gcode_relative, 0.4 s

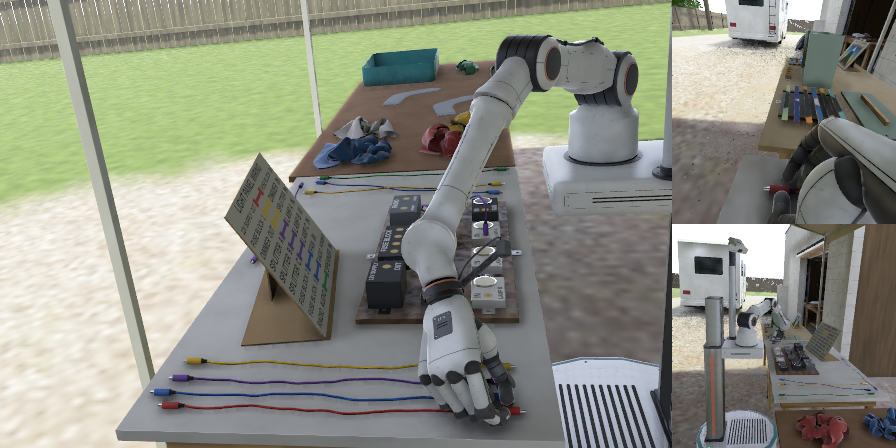R 302 743 2, -49 10 -87, 20 98 0, 4, tips 25 48 154, 25 85 156, 9 61 105, -14 57 93, -31 56 84. Base. Camera 318 1668 687, 21 -91 -36, -98 -18 -11

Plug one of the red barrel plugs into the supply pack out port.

G91 G1 X-0.7 Y-0.7 Z-5.2 A0.0 B0.0 C0.0 S5.6
